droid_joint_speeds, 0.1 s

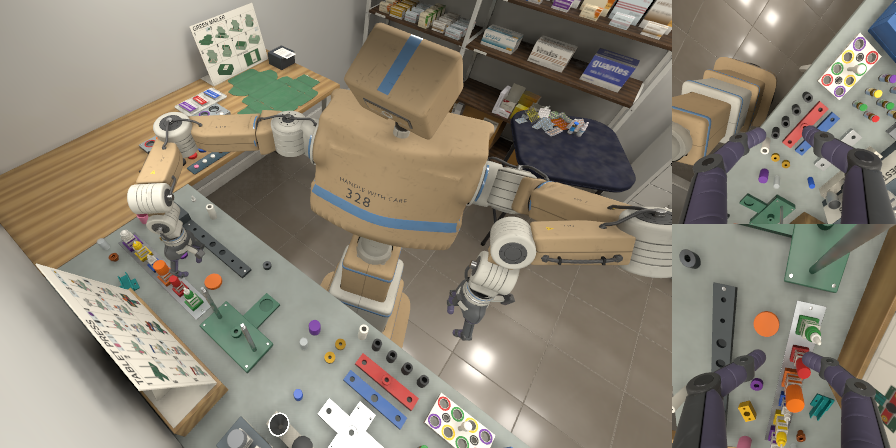R joints 86 75 -92 98 -84 -2 124, 320 -500 174, 1 0 -100, 98 -19 1, 38, tips 0 -27 146, 0 27 147. L joints 129 37 -114 135 -69 22 27, 286 244 301, 1 0 -100, 93 36 1, 37, tips 0 27 146, 0 -27 147. Torso joints 618. Base. Camera 676 43 1081, -58 -16 -80, -32 95 4

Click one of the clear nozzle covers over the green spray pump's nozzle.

[1.01, -0.44, -0.97, 1.01, 0.07, 0.21, 0.82, 0.70, 0.000, 0.000, 0.000, 0.000, 0.000, 0.000, 0.03, 0.01, 0.04, -0.02, -0.04, 0.06, -0.01, 0.70, 0.000, 0.000, 0.000, 0.000, 0.000, 0.000, -0.017, 0.000, 0.000, 0.00]
